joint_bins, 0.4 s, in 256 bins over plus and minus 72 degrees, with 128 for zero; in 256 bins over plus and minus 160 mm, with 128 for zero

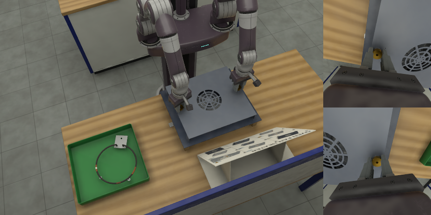R joints -8 21 28 95 0 36 164, 440 -134 146, -1 0 -100, 40 -92 -1, 25. L joints -4 13 34 103 0 31 -165, 403 164 146, 0 0 -100, 19 -98 0, 25. Torso joints 744. Base. Camera 1088 -286 1277, -51 5 -86, 22 97 -7

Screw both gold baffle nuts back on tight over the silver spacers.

128 128 128 128 129 129 105 109 128 128 128 128 128 128 150 95 128 128 128 128
